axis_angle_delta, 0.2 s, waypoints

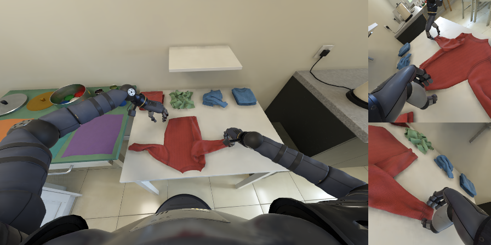R 449 -282 25, 0 0 -100, 100 5 0, 37, tips 15 21 124, 21 73 125, 4 73 125, -13 74 122, -27 76 109. L 563 107 114, 0 0 -100, -7 100 0, 31, tips 15 -24 124, 21 -70 125, 4 -70 125, -12 -70 122, -28 -72 109. Base. Camera 124 -5 662, 60 -4 -80, -7 -100 0

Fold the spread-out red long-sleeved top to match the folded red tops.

right position: -0.2 0.1 -1.1; rotation: -0.51 -0.35 0.79 0.3; gripper: 3.7; thumb: 0.0 0.0 0.0; index: 0.0 0.0 0.0; middle: 0.0 0.0 0.0; ring: 0.0 0.0 0.0; little: 0.0 0.0 0.0
left position: 0.0 -0.1 0.0; rotation: -0.94 0.08 -0.34 0.7; gripper: 3.1; thumb: 0.0 0.0 0.0; index: 0.0 0.0 0.0; middle: 0.0 0.0 0.0; ring: 0.0 0.0 0.0; little: 0.0 0.0 0.0
base: 0.0 0.0 0.0
